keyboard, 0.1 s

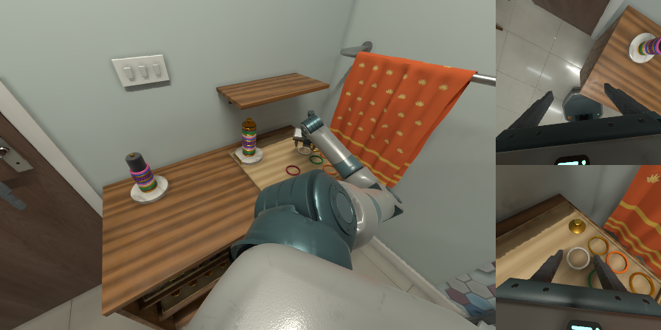R 302 546 778, 20 77 60, 94 1 -33, 77. L -493 298 157, 0 100 0, 40 0 92, 128. Base. Head -66 41. Camera 603, 0 66 75, 100 0 0

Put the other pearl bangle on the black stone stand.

R> d1 f1 w1
